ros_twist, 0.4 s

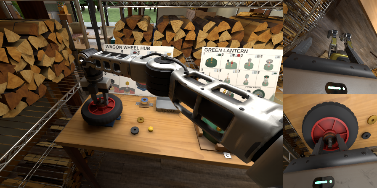R 590 -40 101, 0 0 -100, -52 -85 0, 41. L 257 224 311, 0 0 -100, 0 -100 0, 110. Base. Head -24 37. Camera 119 -35 474, 73 -32 -60, -40 -91 0

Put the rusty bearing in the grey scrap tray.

right_twist: {linear: {x: 0.000, y: 0.000, z: 0.121}, angular: {x: 0.00, y: 0.00, z: 0.00}}
right_gripper: {position: 0.031}
left_twist: {linear: {x: 0.000, y: 0.000, z: 0.000}, angular: {x: 0.00, y: 0.00, z: 0.00}}
left_gripper: {position: 0.110}
cmd_vel: {linear: {x: 0.000, y: 0.000}, angular: {z: 0.000}}
head: {pan: 0.00, tilt: 0.00}
